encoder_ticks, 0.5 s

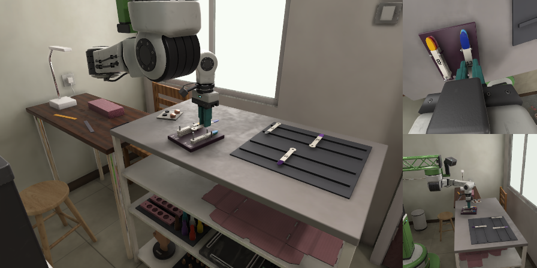R joints -85 80 98 124 -77 -90 -29, 632 129 935, 0 0 -100, -19 -98 0, 15. Torso joints 439. Base. Camera -81 -412 1321, 71 56 -44, 61 -79 -1
1078,2957,3157,3461,1167,1027,1721,15,439,0,0,2048

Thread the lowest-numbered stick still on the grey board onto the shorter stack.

1072,2951,3168,3453,1179,1033,1733,10,439,0,0,2048
